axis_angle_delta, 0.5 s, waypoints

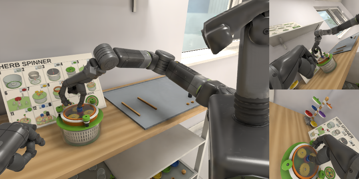R 593 -90 147, 13 4 -99, 96 26 14, 33, tips 15 24 125, 23 72 125, 7 72 125, -10 40 66, -22 40 59. L 498 151 180, 15 -75 -64, -12 63 -77, 0, tips 21 -44 80, 18 -47 124, 6 -44 74, -10 -40 66, -22 -39 60. Base. Camera 182 385 467, 30 -86 -40, -94 -34 2

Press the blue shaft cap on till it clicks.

right position: 0.4 0.0 0.6; rotation: -0.70 -0.71 0.00 0.6; gripper: 5.3; thumb: 0.2 -1.7 0.0; index: 0.0 0.4 0.0; middle: -0.1 0.4 0.0; ring: 0.0 0.0 -0.1; little: 0.0 0.0 -0.1
left position: 0.3 0.0 0.0; rotation: -0.33 0.94 -0.08 0.1; thumb: 0.0 0.0 0.0; index: 0.0 -0.1 0.1; middle: 0.0 0.0 0.0; ring: 0.0 -0.1 0.0; little: 0.0 0.0 0.0
base: 0.0 0.0 0.0
